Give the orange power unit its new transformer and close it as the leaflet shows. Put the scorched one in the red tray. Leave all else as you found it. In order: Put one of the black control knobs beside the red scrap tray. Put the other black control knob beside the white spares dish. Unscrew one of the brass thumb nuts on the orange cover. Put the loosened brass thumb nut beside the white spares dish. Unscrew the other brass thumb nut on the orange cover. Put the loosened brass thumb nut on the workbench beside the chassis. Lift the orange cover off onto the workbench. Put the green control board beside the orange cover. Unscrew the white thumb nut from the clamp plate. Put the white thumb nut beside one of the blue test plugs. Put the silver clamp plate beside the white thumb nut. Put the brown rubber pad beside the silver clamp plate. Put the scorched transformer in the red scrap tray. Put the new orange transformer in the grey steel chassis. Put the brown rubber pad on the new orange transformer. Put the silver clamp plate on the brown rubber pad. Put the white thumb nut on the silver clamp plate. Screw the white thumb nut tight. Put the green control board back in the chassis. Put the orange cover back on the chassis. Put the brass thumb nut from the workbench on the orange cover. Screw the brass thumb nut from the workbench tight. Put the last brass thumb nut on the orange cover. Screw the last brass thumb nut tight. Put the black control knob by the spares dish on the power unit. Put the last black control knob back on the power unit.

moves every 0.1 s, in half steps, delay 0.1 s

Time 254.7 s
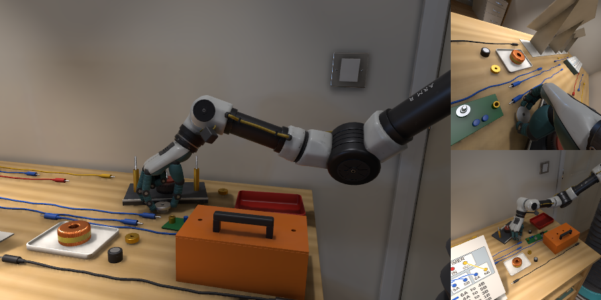C514 R465576431500600500404500473032t515522625i523568626m506569626r490543557l478542552e563541414

hold
Rt500504499i500498499m500498499
Rt499500500i500499500m500499500
Rt500498500i500502500m500502500
R504496497t500496500i500505500m500504500
Rt500495500i500508500m500507500r500500502l500500501
R502494498t500497500i500506500m500505500r500498503l501498503
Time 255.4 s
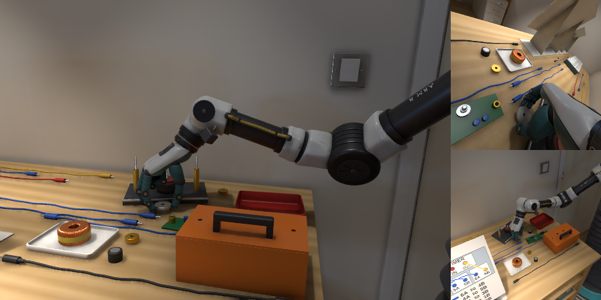C514 R465576430500600500404500473038t515519625i524572626m506573626r490543557l478541552e563541414

Rt501500500m500502500r500499503l500499503
Rl501498503
Rt500501500r500500502l501498503
Ri500499500l501499503
Rr500500502
Rr500500502
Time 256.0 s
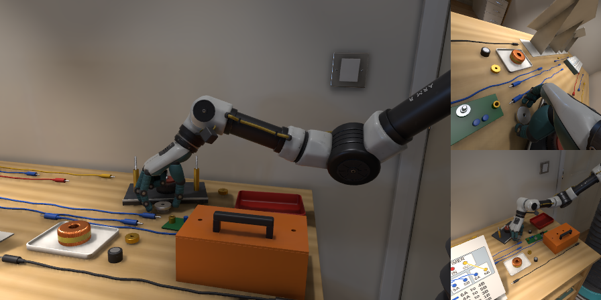C514 R465576431500600500404500473043t515518625i524576626m506576626r490541562l479539557e563541414

Rr500500502l500500502
Rr500500502
hold
R502494498r500499501
R502480498r500499501
R502464498
R502454498
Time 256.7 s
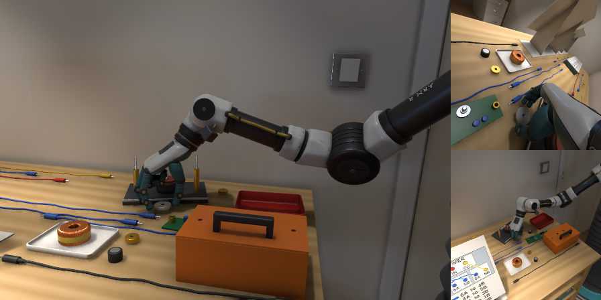C514 R465575430500600500404500473043t515518625i524575626m506576626r490540565l479539560e563541414

R502456498
R502470498
hold
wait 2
Rt500499500i500502500m500499499
Rt500493501i498509501m499490495
